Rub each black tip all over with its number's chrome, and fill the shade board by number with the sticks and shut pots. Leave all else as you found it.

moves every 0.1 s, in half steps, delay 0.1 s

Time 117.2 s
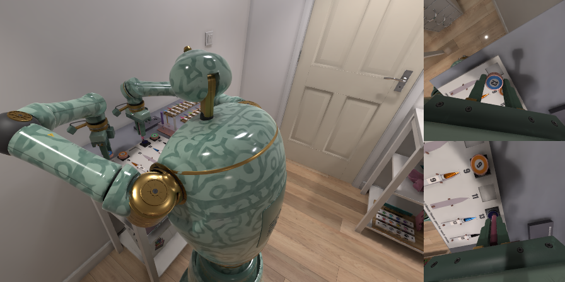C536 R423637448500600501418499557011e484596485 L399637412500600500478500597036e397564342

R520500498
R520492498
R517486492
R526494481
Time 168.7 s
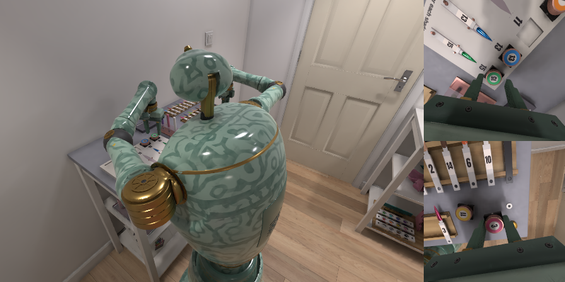C536 R524643536500600500548500588037e580596490 L432642460500600500401500514047e423605390

R495402494 L417494447500416500500
R479416476 L413492442500410500500
R457440457 L413492442500412500500
R439466439 L411494442500410500500
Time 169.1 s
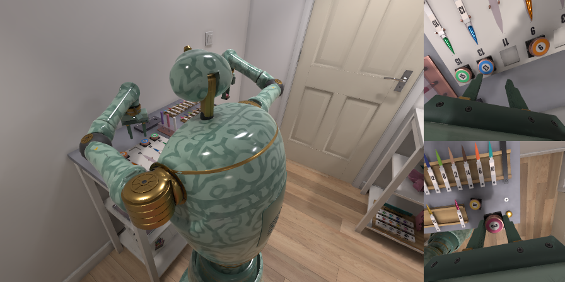C536 R522624534500600501548500587037e577594492 L415641450500600500410500457050e409602379

R427488426498502500500 L411494444500410500500
R424500420 L413492444498412500500
R422502420498502500500 L413490442498410500500
R420502421 L411492442500408500500
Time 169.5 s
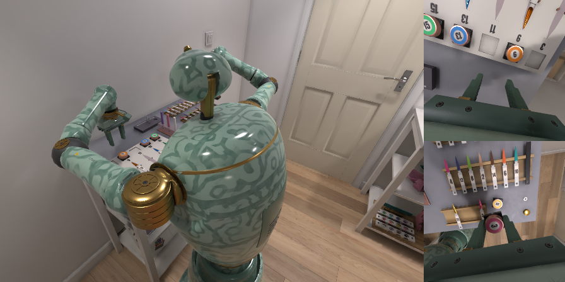C536 R507620519500600501549499587037e570593496 L396639437500600500456500410050e399598366

R422500420498502500500e444484523 L413494444500410500500
R422500420498502500500e442478521 L413492444500412500500
R422500420 L413492444500412500500
R422500420498502500500 L413494442498410500500
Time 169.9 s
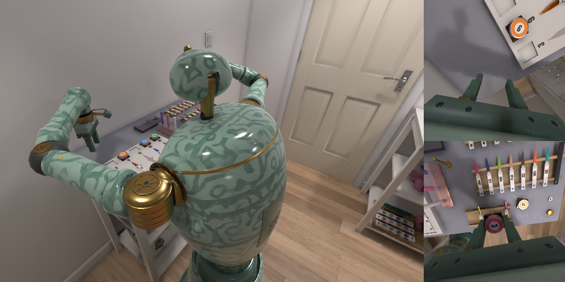C536 R490620502500600501550499586037e558590500 L377638425500600500523500403050e394593355

R422500420 L417492445498416502500
R422500420500502500500 L432492455500432502500
R422500420500502502500 L454496469500452502500
R420502421498502502500 L476498483500474500500
